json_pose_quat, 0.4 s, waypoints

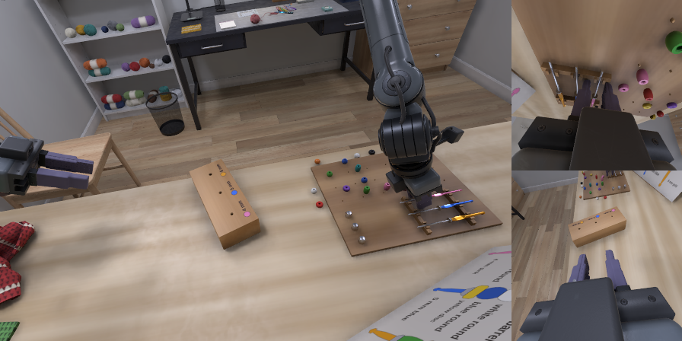R 211 -225 191, 6 85 -52, 100 -7 0, 30. L 386 422 28, 6 43 -90, -99 13 -1, 22. Base. Camera 648 17 512, -70 14 -70, 29 95 -10
{"right": {"position": [0.211, -0.225, 0.191], "rotation": [0.331, -0.639, -0.594, -0.358], "gripper": 0.030}, "left": {"position": [0.386, 0.422, 0.028], "rotation": [0.169, -0.643, 0.733, 0.144], "gripper": 0.022}, "base": [0.000, 0.000, 0.000]}

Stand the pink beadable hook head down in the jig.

{"left": {"position": [0.385, 0.421, 0.028], "gripper": 0.000}}
